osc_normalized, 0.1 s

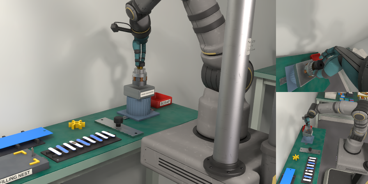R 471 -80 991, 0 0 -100, 58 -81 0, 39, tips 13 13 104, 20 65 105, 6 65 105. Base. Camera -483 821 1264, 70 -66 -28, -68 -73 3

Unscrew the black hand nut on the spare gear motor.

[-0.001, -0.002, 0.001, 0.002, 0.000, -0.331, 0.03, 0.000, 0.000, 0.000, 0.000, 0.000, 0.000, 0.000, 0.000, 0.000, 0.000, 0.000, 0.000]
